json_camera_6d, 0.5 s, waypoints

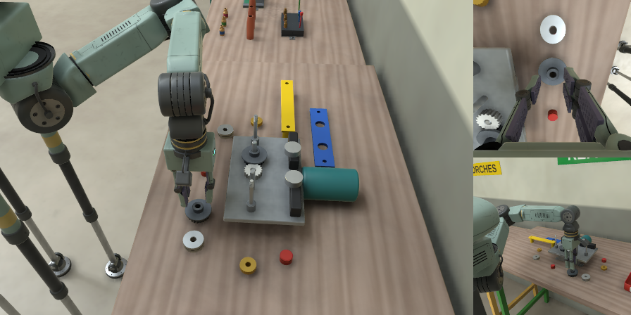R -81 73 777, 2 70 71, -100 -4 6, 36. Base. Camera 670, -1 -71 -71
{"arm": {"position": [-0.081, 0.073, 0.777], "rotation": [-0.076, 0.710, -0.700, -0.997, -0.043, 0.064], "gripper": 0.036}, "base": [0.000, 0.000, 0.000]}

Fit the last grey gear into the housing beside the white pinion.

{"arm": {"position": [-0.082, 0.093, 0.796], "rotation": [-0.076, 0.708, -0.702, -0.997, -0.045, 0.063], "gripper": 0.036}, "base": [0.000, 0.000, 0.000]}
